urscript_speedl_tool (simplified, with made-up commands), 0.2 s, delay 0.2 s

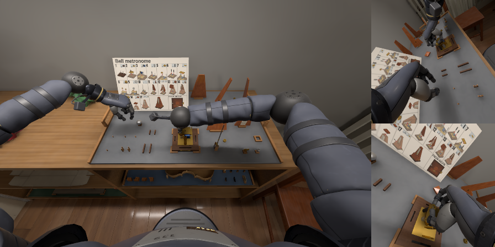R -24 510 395, -1 100 0, 7 0 100, 3, tips 18 34 106, 19 59 107, 6 44 63, -10 42 56, -22 41 51. L -272 443 406, 0 100 0, -96 0 -26, 7, tips 15 -31 124, 15 -63 125, 6 -44 74, -10 -40 66, -21 -39 60. Base. Head 0 50. Camera 1410, 0 77 64, 100 0 0

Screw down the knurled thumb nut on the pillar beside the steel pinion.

right: speedl(in_tool([0.002, -0.009, -0.001, -0.02, 0.01, 2.03]), a=5)
right: rq_move(255)
right: set_thumb([0.000, 0.000, 0.000])
right: set_index([0.000, 0.000, 0.000])
right: set_middle([0.000, 0.000, 0.000])
right: set_ring([0.000, 0.000, 0.000])
right: set_little([0.000, 0.000, 0.000])
left: speedl(in_tool([0.000, 0.000, 0.000, 0.00, 0.00, 0.00]), a=5)
left: rq_move(237)
left: set_thumb([0.000, 0.000, 0.000])
left: set_index([0.000, 0.000, 0.000])
left: set_middle([0.000, 0.000, 0.000])
left: set_ring([0.000, 0.000, 0.000])
left: set_little([0.000, 0.000, 0.000])
set_base([0.000, 0.000, 0.00])
set_head([0.00, 0.00])
